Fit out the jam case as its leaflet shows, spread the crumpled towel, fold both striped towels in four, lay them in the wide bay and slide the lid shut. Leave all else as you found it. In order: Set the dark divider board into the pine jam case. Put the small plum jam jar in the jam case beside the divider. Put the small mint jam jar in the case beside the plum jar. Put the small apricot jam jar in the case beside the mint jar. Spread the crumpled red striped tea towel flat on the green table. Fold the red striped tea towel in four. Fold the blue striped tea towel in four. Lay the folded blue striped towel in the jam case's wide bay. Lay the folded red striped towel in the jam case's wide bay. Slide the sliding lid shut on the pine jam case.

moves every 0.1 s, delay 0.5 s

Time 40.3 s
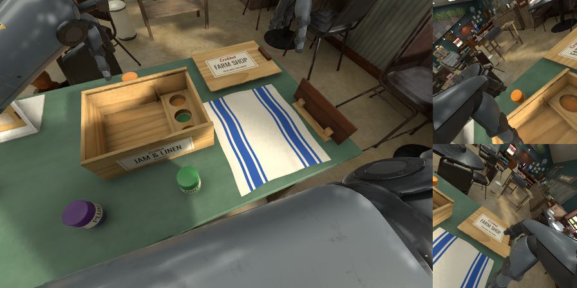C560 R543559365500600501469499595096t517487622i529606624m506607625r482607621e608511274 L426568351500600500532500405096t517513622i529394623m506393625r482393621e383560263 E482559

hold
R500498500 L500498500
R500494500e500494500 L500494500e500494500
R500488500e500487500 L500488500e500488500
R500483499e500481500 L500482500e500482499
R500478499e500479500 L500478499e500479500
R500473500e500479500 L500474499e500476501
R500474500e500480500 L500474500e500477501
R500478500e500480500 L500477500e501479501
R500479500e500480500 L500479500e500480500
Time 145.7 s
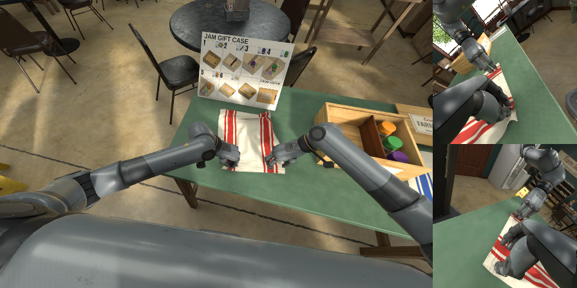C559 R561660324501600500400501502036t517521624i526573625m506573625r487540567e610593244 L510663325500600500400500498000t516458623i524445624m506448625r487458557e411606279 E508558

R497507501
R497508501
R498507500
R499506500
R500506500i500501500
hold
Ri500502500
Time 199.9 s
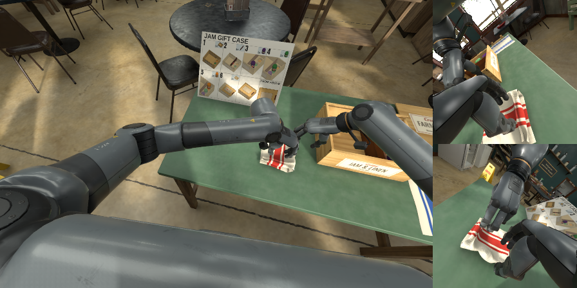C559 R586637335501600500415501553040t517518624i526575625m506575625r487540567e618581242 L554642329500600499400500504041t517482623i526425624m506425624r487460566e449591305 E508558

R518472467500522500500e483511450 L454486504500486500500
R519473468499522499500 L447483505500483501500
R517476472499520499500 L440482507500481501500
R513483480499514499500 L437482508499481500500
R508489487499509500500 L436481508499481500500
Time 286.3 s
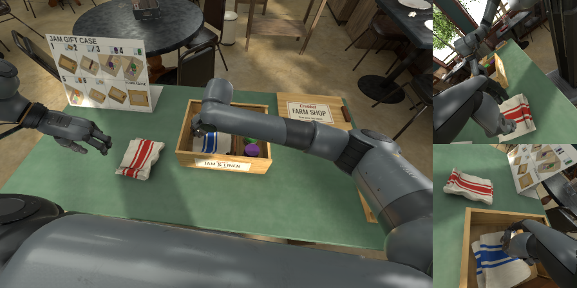C559 R489634339522595478434531568000t535577595i530610621m506540565r487537559e576582293 L407611313500600500400500493045t517484623i526423625m506422625r487460567e383510245 E508558

hold
R500499500
R499502500
R499506501
R499510502
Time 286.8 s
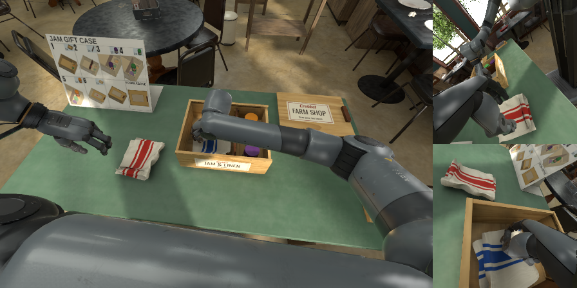C559 R489641338521595478434531568000t535577595i530610621m506540565r487537559e575585291 L407611313500600500400500493045t517484623i526423625m506422625r487460567e383510245 E508558

R499511501
R499508500
R500505499
hold
R501502499
R501502500
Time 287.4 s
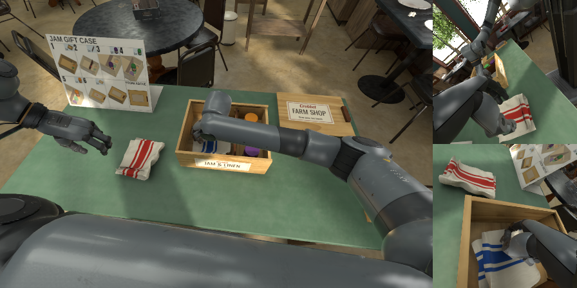C559 R489643339522595478434531568000t535577595i530610621m506540565r487537559e575586291 L407611313500600500400500493045t517484623i526423625m506422625r487460567e383510245 E508558

hold
R500501500
hold
hold
hold
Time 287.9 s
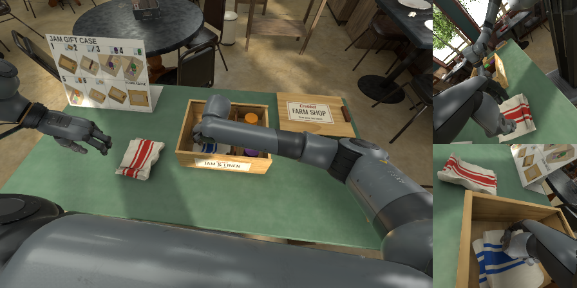C559 R489646339521595478434531568000t535577595i530610621m506540565r487537559e574587290 L407611313500600500400500493045t517484623i526423625m506422625r487460567e383510245 E508558

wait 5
R500501500
R500502500
hold
R500502504i500500499
R500502509
R500502513i500501499
R500502514
R500502510i500502500
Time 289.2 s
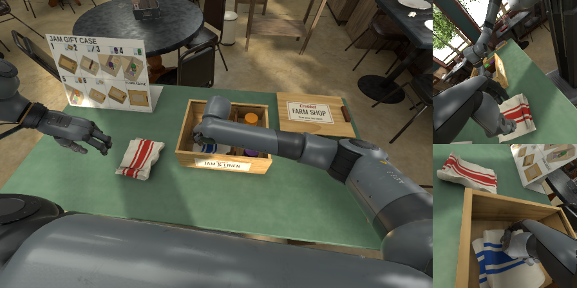C559 R489647339521595478434530569000t535577595i529610621m506540565r487537559e574587290 L407611313500600500400500493045t517484623i526423625m506422625r487460567e383510245 E508558

hold
hold
hold
R501491501
R503481501
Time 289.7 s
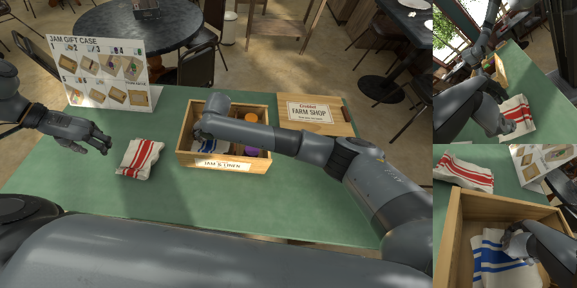C559 R488647344521595478434530568000t535577595i529609620m506540565r487537559e572586291 L407611313500600500400500493045t517484623i526423625m506422625r487460567e383510245 E508558

R503475501
R502474499
R502470500500498500500i500499500
R501466500501495501500
R501458500502492503500
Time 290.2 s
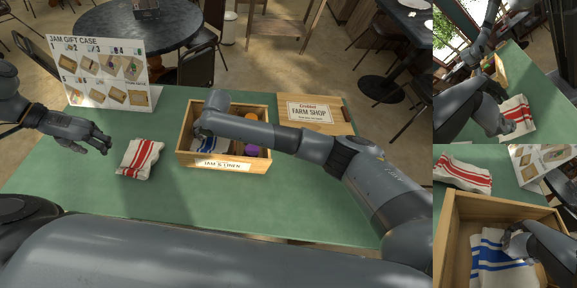C559 R488644345521595478434530569000t535577595i530611620m506540565r487537559e572586292 L407611313500600500400500493045t517484623i526423625m506422625r487460567e383510245 E508558

R500451500503490504500
R493450500503487505500
R483455501504484506500
R466471502504481509500
R454487504504479510500e474494510
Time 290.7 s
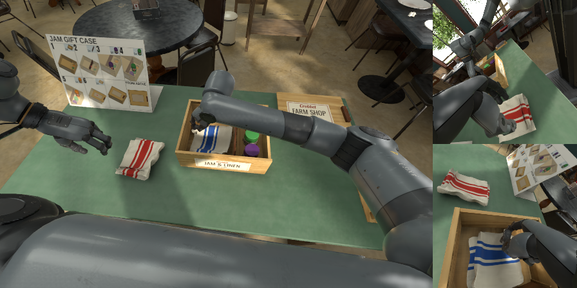C559 R489628344521596480430529566000t535577595i529610620m506540565r487537559e575581294 L407611313500600500400500493045t517484623i526423625m506422625r487460567e383510245 E508558

R451496505504480510500
R455499505503483509500
R465500503503487507500
R477500502502491505500
R489500500501495503500
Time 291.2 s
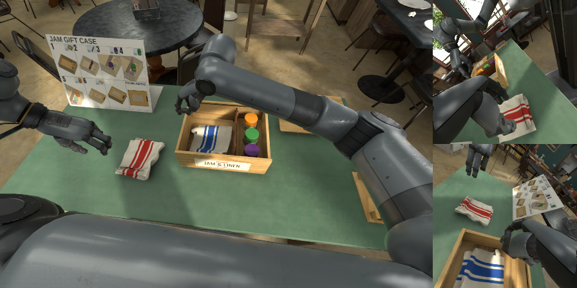C559 R479607346512599493411514544000t535577595i529610620m506540565r487537559e574573298 L407611313500600500400500493045t517484623i526423625m506422625r487460567e382510245 E508558

R497500500
hold
hold
R500500500
L500500500
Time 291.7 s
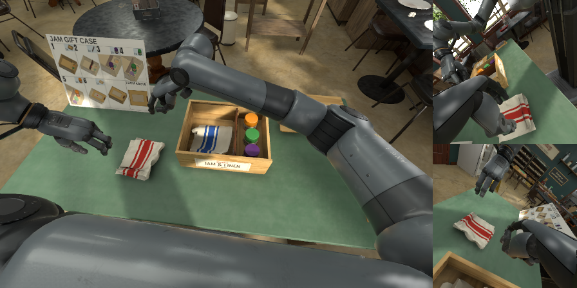C559 R460607348501600499402502520000t535577595i529610620m506540565r487537559e560572301 L407611313500600500400500493045t517484623i526423625m506422625r487460567e383510245 E508558

Rt500493508i500500501m500499504
Rt497472524i500499502m500499521r500501501
Rt491443531i500497503m500527552r500501504
Rt484422520i500496502m500560554r500501505
Rt485440507m500559537r500501505
Rt489460496m500541510r500502504
Rt495482496m500521500
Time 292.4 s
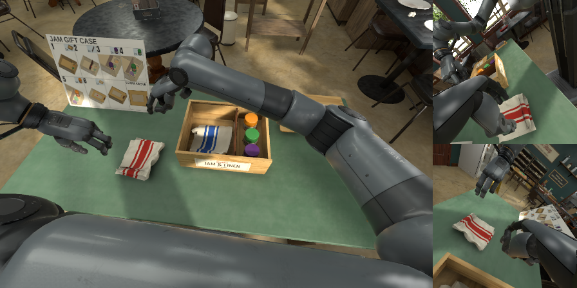C559 R459607348501600499402501519000t535576596i530610620m506540565r487537559e559573301 L407611313500600500400500493045t517484623i526423625m506422625r487460567e382510245 E508558

hold
hold
hold
hold
R492509496t500505502i500497500m500494500 L510508500500503500500
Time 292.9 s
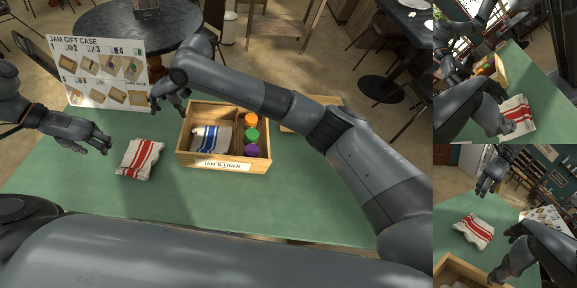C559 R459607348501600499402501519087t519496624i529603625m506596625r487539565e559573301 L407611313500600500400500493045t517484623i526423625m506422625r487460567e382510245 E508558

R482520492t500510502i499491500m500489500 L522517501500506500500
R472531489t500511502i499490500m500488500 L533526502500509500500
R466538487t500512501m500488500 L540531502500511499500
R462543484500499500500i499494499m500488500 L545536502500513499500
R463545484i499491499m500488500 L543538501501513500500
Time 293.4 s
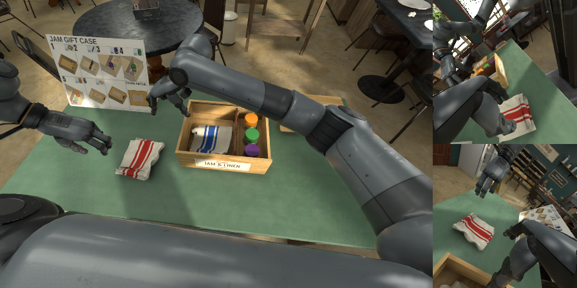C559 R459607348501600499402501519096t517487622i529602625m506607625r487540566e559573301 L407611313500600500400500494045t517484623i526423625m506422625r487460567e382510245 E508558

R475543489t499504498i499490499m500488500e476508493 L530539500501508500500
R488539494501500500500t499507499i499491500m500495500e487501498 L515536500
R497532498t499509499m500495500e494497501 L505530500
R499524499t500506500i500500501m500499500e496496502 L502523500500500500500
R501513500t501507500i500495500m500493499r500500499e499497501 L500512500
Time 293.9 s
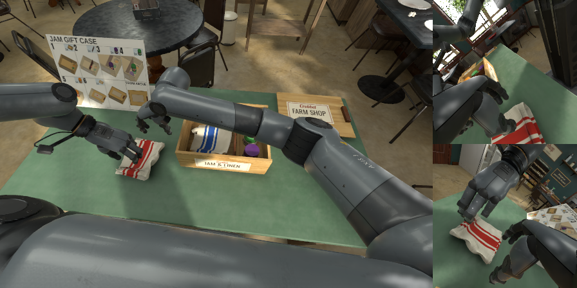C559 R443626341501600499402502519069t517503625i527589625m506589625r487540566e547578298 L427627314501600499401501513045t517484623i526423625m506422625r487460567e377522256 E508558

Rt500501500i500499500m500498500r500500501 L500504499
Rt500503500i500497500m500498500r500500501
Rt500502500i500501500m500502500r500500501
Rm500501500
hold
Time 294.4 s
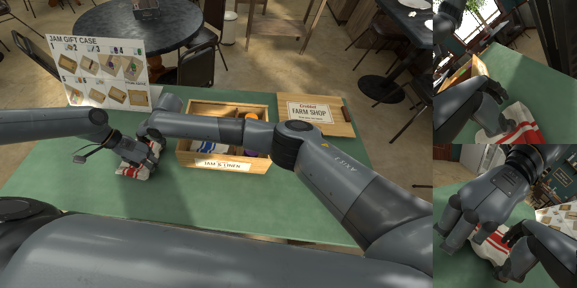C559 R437643338502600499402502518051t517512624i526579625m506579625r487540566e539579297 L433643314501600499402501518045t517484623i526423625m506422625r487460567e375537265 E508558

R500504500 L500504500
R500512500 L500512500
R500518500 L500518500
R500521500 L500520500
R500517499 L500516500
R500509499 L501509499
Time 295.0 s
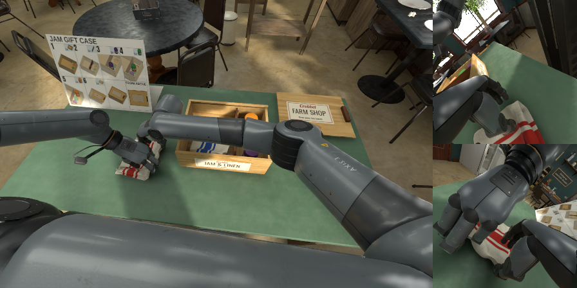C559 R437644338502600499402502519045t517516624i526577625m506578624r487540567e539579297 L433644314501600500402501518045t517484623i526423625m506422625r487460567e375538265 E508558

R501504499 L501503499
L500503499
R500504500
hold
Ri500501500m500501501
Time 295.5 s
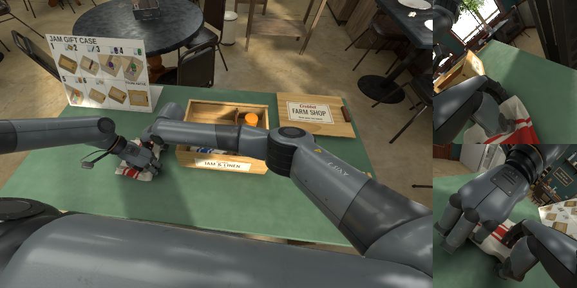C559 R438652338501600499402502519045t517516624i526577625m506577624r487540567e537582294 L433652314501600499402501518045t517484623i526423625m506422625r487460567e375544267 E508558

Lt500499501
hold
Rt500505500i500495500m500496501 Lt500494500i500505500m500505500
hold
Rt500505500m500496500 Li500505500m500505500
Rt500504500i499495500m500495500 Li500505500m500505500
R502503500t500504500i500495500m500495500 L501502500t501495500i500505500m500505500
Rt500504500i499495500 Li500505500m500505500
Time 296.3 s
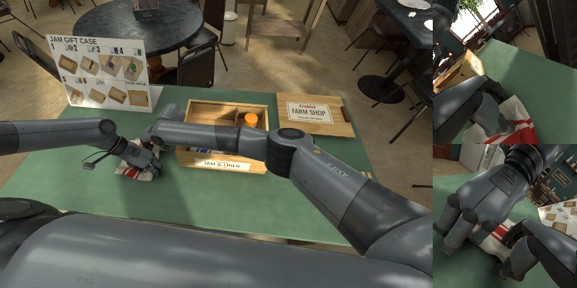C559 R437652339500600500402500519045t517516624i526577625m506577624r487540567e536582295 L433652314500600500402500518046t516485624i526423625m506422625r487460567e374544268 E508558

Rt500504500i499494500m500496501 Lt501495500i500505500m500505500
Rt500504500i499494500m500496501 Lt501494500i500505500m500505500
Rt500504500i499494500m500496501 Li500505500m500505500
Rt500504500i499493500m500495500 Lt500493500i499505500m500505500
Rt500504500i499493499m500495500 Lt500493500i499505500m500505500
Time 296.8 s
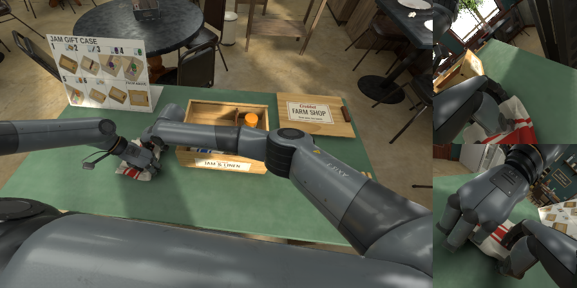C559 R437652339500600500402500518033t517522624i526571625m506571624r487540567e536582295 L433652314500600500402500518036t516482624i526430625m506430625r487460567e374544268 E508558

R502504501t500505500i499492499m500495500 Lt500492500i499506500m500505500
Rt500505500i499493499m500495500 Lt501497500i499506500m500506500
Rt500505500i499494500m500496501 Li499506500m500506500
Rt500505500i499494500m500496501 L501502500t501499499i499507499m500506499
Rt500506499i499493499m500495500 Li499507499m500506499
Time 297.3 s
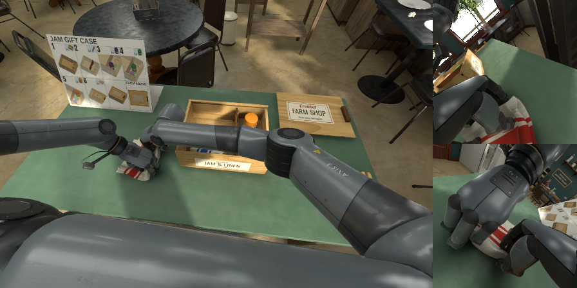C559 R437652339501600500402501518021t517528624i525565625m506564625r487540567e536582295 L433652314500600500402500518026t516479624i525437625m506437625r487460567e374544268 E508558

Rt500507499i499492499m500494499 Li499506499m500506499
Rt500506500i499492499m500494500 L500502500i500505499m500505500
R502503500t500503499i500497499m500495500 L500503500t501495500i500502500m500501500
Rt500506498i500495498m500498499 Lt502482497i500506498m500505497r500500498
Rt501520494i499489496m500492496r500500498 Lt503470492i499512495m500511493r500500497
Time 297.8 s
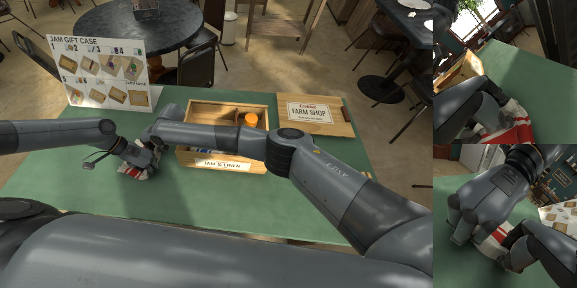C559 R437652339501600500402501518008t517533624i524558626m506557625r487540567e536582295 L433652314500600500402500518016t516478624i524445625m506445625r487460567e374544268 E508558

R502504501t503532488i499485494m500487493r500500497 Lt504462486i499517492m500516490
Rt505540482i498481491m500483490 L500502500i499517491r500500497
Rr500500497 Lr500500497
Rt505539482r500500497 Lt504469487i498519491m500515491
Rr500500497 L499503499m500516491r500500497
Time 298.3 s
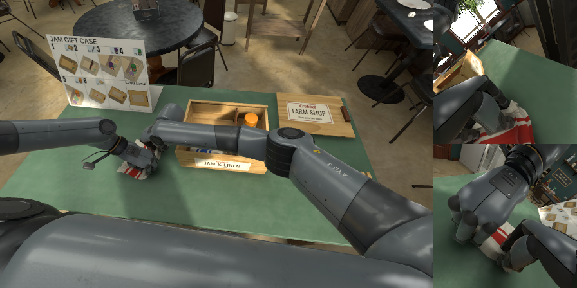C559 R437652339501600500402501518004t517531625i524551625m506553625r487540567e536582295 L433652314500600500402500518010t516476624i524451625m506449625r487460567e374545268 E508558

Rr500500497 Lt504469487
Rr500500497 Lm500517491r500500497
Lt504467487r500499497
Rr500501497 L498503500t504467486
hold
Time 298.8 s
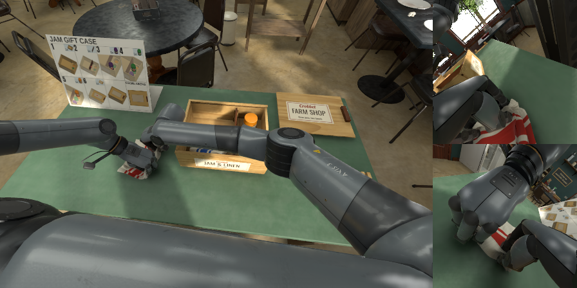C559 R437652339501600500402501519000t517534624i524551625m506550624r487540563e536582295 L433652314500600500402500518001t517468622i524450625m506451624r487460562e374545268 E508558

Lr500499499
R500503501r500501499
Lr500499499
Rr500502499
R500504501 Lr500499500
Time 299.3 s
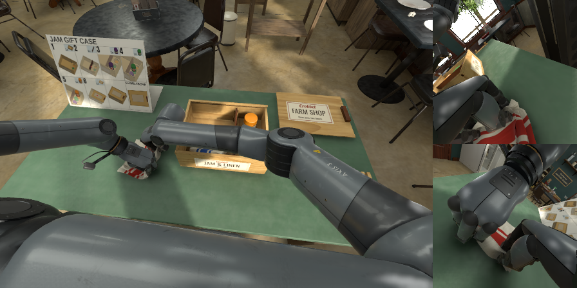C559 R437652339501600500402501519000t517535625i524551625m506550624r487540559e536582295 L433652314501600500402500518001t516468623i524450625m506452625r487459558e374545268 E508558

hold
L498502500
R500503501
L498503500
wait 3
R500504501
hold
hold
R501490501e505489508 L498490500
R501475501e510475516 L498475500
R501460501e512467518 L499459501
R501450500e512468515 L501449499t505466486
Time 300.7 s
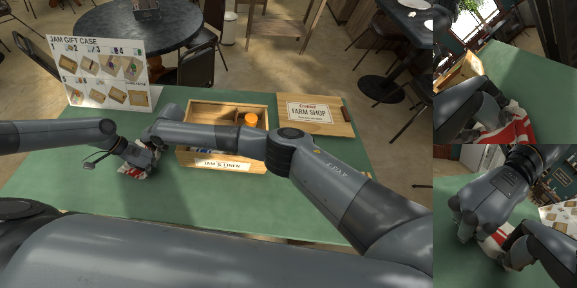C559 R437652339501600500402501519000t517535625i524551625m506550624r486543556e536582295 L433652314501600500402501518001t516468623i524450625m506452625r486457557e374545268 E508558

R502444500500500501500e513472512 L502444499
R504444502e512474510 L503445501
R507445505 L506446504
R510446508500499500500 L510447507499499500500m500517489
R514447511 L514447508
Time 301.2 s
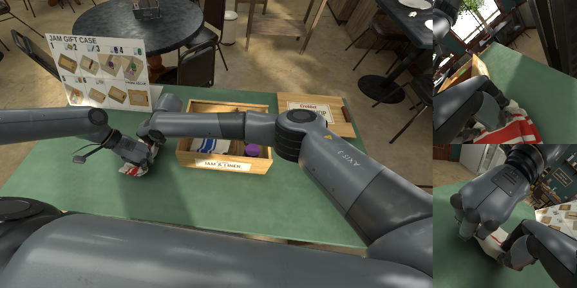C559 R438640338501600500402501518000t517535624i524551625m506550624r486543556e540574299 L433640314501600500402501518001t516469623i524451625m506452625r486457557e375537264 E508558

R518449513 L518449510
R523452515500499500500 L524453513500499500500
R529457519 L529459516
R536469524499498500500 L537471521499498500500
R543483528 L543483526
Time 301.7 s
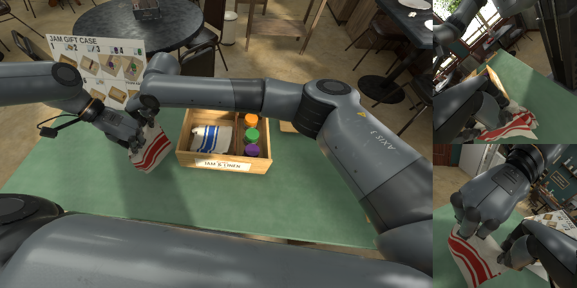C559 R441610341500600500402500518000t517535624i524552625m506550624r486543556e547560304 L436610316500600500401500517001t516468623i524451625m506452625r486457557e378520256 E508558

R547493531500498499500 L547493529500498499500
R548498531500498499500 L549499529500498499500
R546500529500498500500 L547501526500498500500
R541501525 L542501523501498500500e519526542
R532500519500499500500 L532502517e517514530
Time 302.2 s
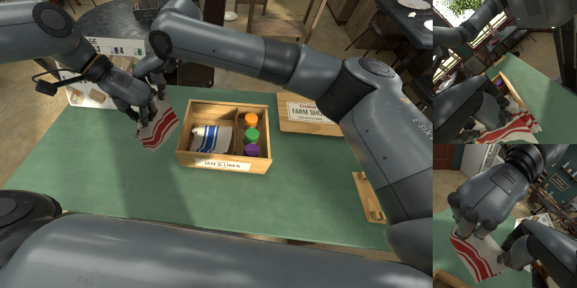C559 R455589350500600500401500516000t517535624i524552625m506550624r486543556e556551306 L452589325499600500401500515001t516468623i524451625m506452625r486457557e377523260 E508558

R521501513 L521502510
R511500507 L510501504
hold
hold
L500502499
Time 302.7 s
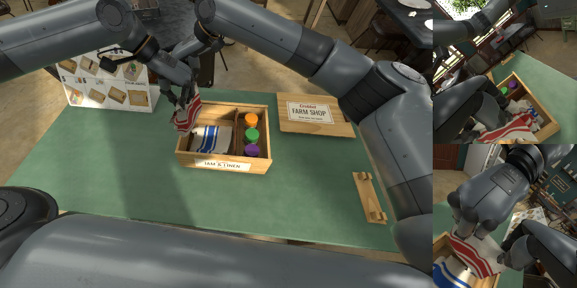C559 R478588363500600500401500513000t517535624i524552625m506550624r486543556e567552304 L475588338500600499401500512001t516468623i524451625m506452625r486457557e383543286 E508558

R501501501
hold
hold
hold
hold
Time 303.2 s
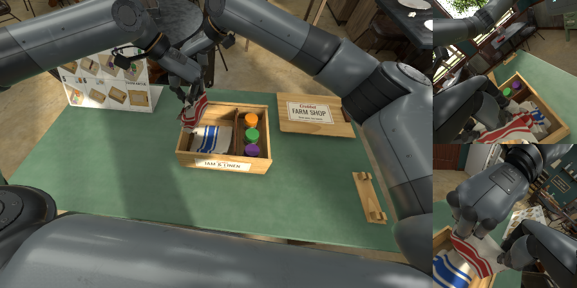C559 R482588366500600500401500512000t517535624i524552625m506550624r486543556e569552304 L479588341500600500401500512001t516468623i524451625m506452625r486457557e386545291 E508558

hold
hold
hold
hold
hold
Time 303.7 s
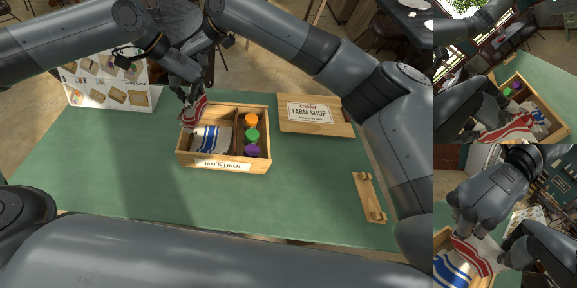C559 R482588366500600500401500512000t517535624i524552625m506550624r486543556e569552304 L479588341500600500401500512001t516468623i524451625m506452625r486457557e386545291 E508558

hold
hold
hold
R501515501 L500516499
R501530500 L500531499
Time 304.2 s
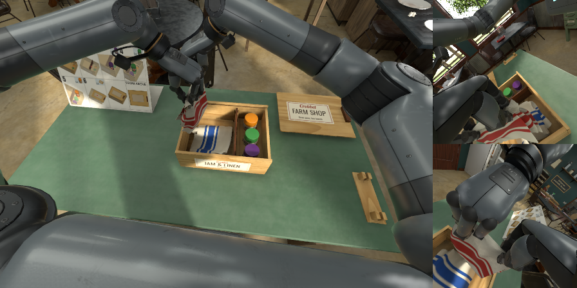C559 R482588366500600500401500512000t517535624i524552625m506550624r486543556e568552304 L479588341500600500401500512001t516468623i524451625m506452625r486457557e386545291 E508558

R500541500 L500541499
R498543501 L498544500
R491541501 L490543500
R484535501 L484539500
R491534500500500498500e487508501 L490537499500499498500
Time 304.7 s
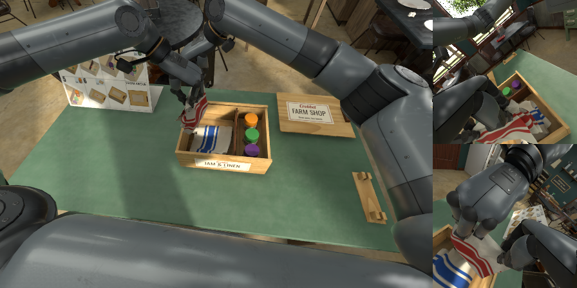C559 R482592366500600500401500512000t517535624i524552625m506550624r486543556e569553304 L479592341500600500401500512001t516468623i524451625m506452625r486457557e386546291 E508558

R503534499500500496500e495508499 L502537498500499496500e501513500
R516533499500500495500e503510497 L515536497500500495500
R524532498500500495500 L523534497500500495500
R527528498500500493500 L526532496500500494500
R526526497499500492500 L525529495499500492500
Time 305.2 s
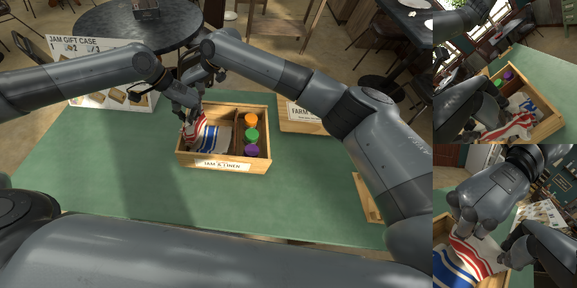C559 R478613366500600499401500512000t517535624i524552625m506550624r486543556e564563303 L475612341501600499401501512001t516468623i524451625m506452625r486457557e385553289 E508558

R525524497499499491500 L524527495499500490500
R525523498499500490500 L525526495500500490500
R526522498499500490500 L526524496500500491500
R526520498499500491500 L526522496499500491500
R524516498500500493500 L524520495499500493500
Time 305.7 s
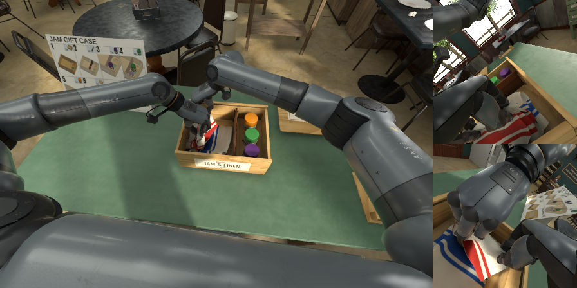C559 R488629365511599499401511512000t517535624i524552625m506550624r486543556e566568301 L485629340511599498401511511001t516468623i524450625m506452625r486457557e388563292 E508558

R520512498500500495500 L520516496500500494500
R512507498 L512510496
R504503500
R500500501 Lm500517489
hold
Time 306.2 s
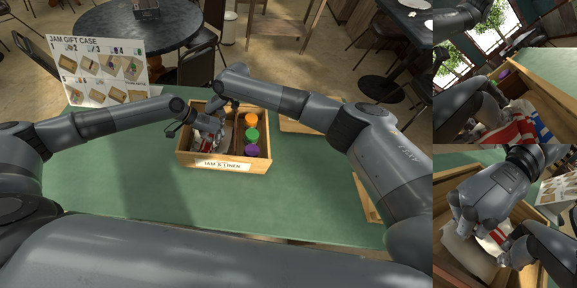C559 R502641364528596497405528512000t517535624i524552625m506550624r486543556e569570300 L499641339527596496404527511001t516468623i524450625m506452625r486457557e395576293 E508558

hold
hold
hold
Rt504534484i498482492m500488492r500499501 Lt504469487i499517492m500515490
Rt502520492i499493497m500497497r500498504 Lt502481494i500506497m500503495r500502504
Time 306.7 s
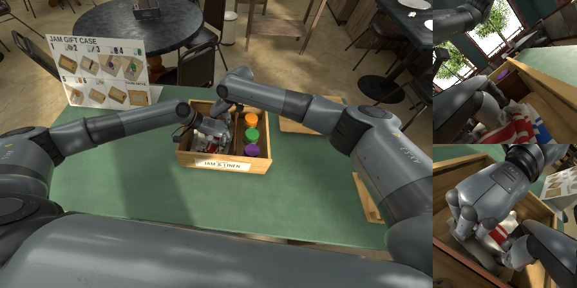C559 R506644363531595496406531512000t517535624i524552625m506550624r486543556e571571299 L503644338531595497406531511001t516468623i524450625m506452625r486457557e399581294 E508558

Rt500502498i501507499m500509500r500496507 Lt501496499i501491501m500489499r500502507
Rt500493499i501513499m500514501r500499506 Lt500504500i501490499m500485499r500501507
Rt500491500m500514501r500500506 L500502499t500506501i501485499m500485500r500500506
Rt500490501i501511500r500500505 Lt500508501i501487498r500501504
Rt500496500i500504500m500503500 Lt500503500i501494500m500497500
Ri500501500m500499500 Lt500501500
Rt500501500i500499500 Lt500497500i500497501m500500501
Ri500499500 Lt501492499i500499500m500502499r500500499
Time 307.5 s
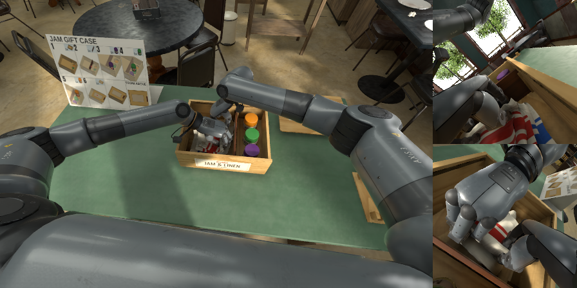C559 R507644364531595496406531512005t517536623i524557625m506558624r487540562e571571299 L503644338531595496406531511006t517466622i524444625m506443624r487459563e399581294 E508558

Rt500503500r500500499 Lt501486497i500502499m500505498r500500497
Rt500507498i500497499m500497499r500500498 Lt501485496i500506499m500507497
Rt500509498i500496499m500496499r500500497 Lt501491497i500504499m500504499r500500497
Rt500505499i500498500m500497499r500500497 Lt500498500r500500497
Rm500499500r500500497 Lt500501501r500500497
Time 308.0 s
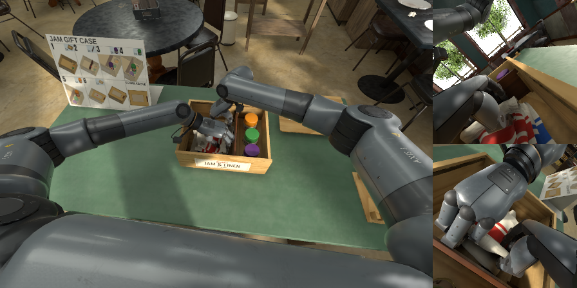C559 R506644364531595497406531512021t517528623i525566624m506565625r487540567e571571299 L503644338531595497406531511022t517472623i525433624m506434624r487460567e399581294 E508558

R500499499t500499500r500500497e501495502 L500499500t500502501i500499500m500500501
R499489500t500497500i500502500m500502500r500500499e502491503 L498489500t500505501i500498501m500497501e496491502
R497474501t500491501i501506500m500507500r500500502 L496474501t499512502i501494501m500493501r500500503
R494458501t500487502i501509501m500510501r500500504 L494458501t499518502i501492501m500489501r500500506
R493447499t500488501i501508500m500509501r500500504 L491447501500499500500t499516502
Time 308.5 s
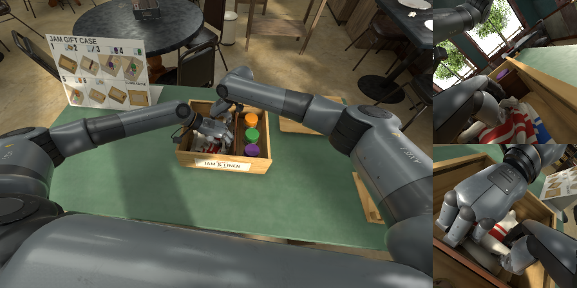C559 R506644364531595497406531512010t517536622i525563624m506562624r487540564e571571299 L503644338531595497406531511004t518458620i525436623m506439623r487460563e399581294 E508558

R506447491501506501500 L479447506499494502500
R525456481502513503500i500502500 L464455512498487505500t500504500m500498500
R543469472503519505500e565486471 L453467518497481507500m500499500e473459479
R553479466504523506500 L448477521497477508500e476459476
R556485463504524507500 L444481523497476509500e480459475
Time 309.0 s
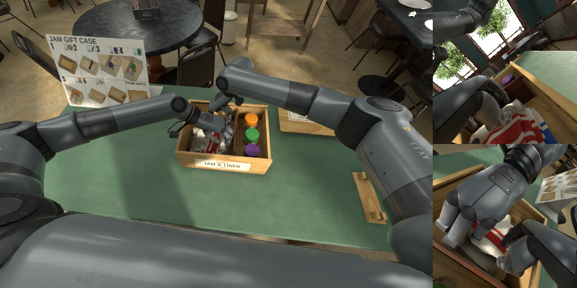C559 R505634364530595497406531512023t517528623i525568624m506568624r487540564e572566300 L502634338531595497406531511021t517469623i526431624m506433624r487460563e395575294 E508558

R556486463503524507500 L441483524496475509500
R555485463503524507500 L441483524497475509500
R555486464503524506500 L443484523497476509500
R555487464504524506500 L451485520497479509500
R552487466504523506500 L460488517498483507500
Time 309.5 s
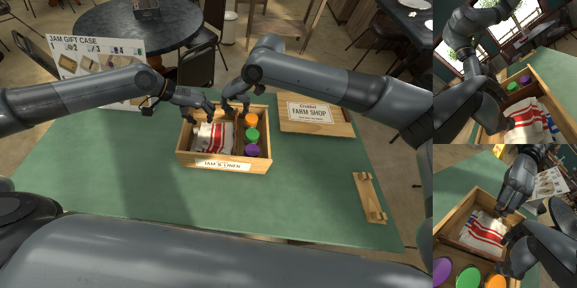C559 R519613353523597495410523537035t517521623i526573625m506573625r487540566e598556290 L481613346522598501404522485035t516479624i526427624m506427625r487460567e383555285 E508558

R537490475502516504500 L474492511499489505500
R520495487500509502500 L487497505
R510498495500505501500 L495500504500498501500
R509499496500504501500 L497501504500498501500
R509499495500503501500e501498486 L497500502
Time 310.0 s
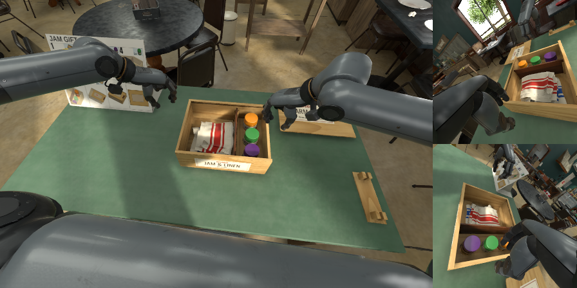C559 R548605334508600497433508574036t517521623i526573625m506573625r487540566e623546253 L451604358506600501418505443036t516479624i526427624m506427625r487460567e377539274 E508558

R509498494500503501500e502507486 L497498500500499501500
R510498493501504501500e502510483 L497498500
R510497494501505501500e501508483 L498499500500499500500
R510497494501505501500e500507483
R507498496e500504488
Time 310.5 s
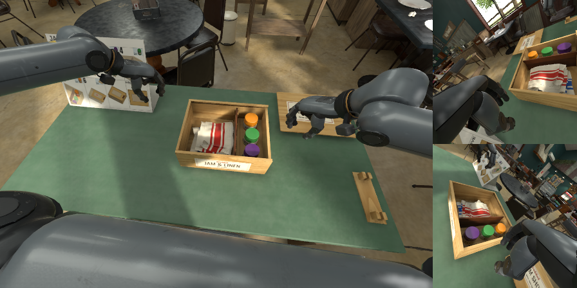C559 R560602325503600498447503585036t517521623i526573625m506573625r487540566e625533235 L443602361501600500425501434036t516479624i526427624m506427625r487460567e377537272 E508558

hold
hold
hold
R500500500
hold
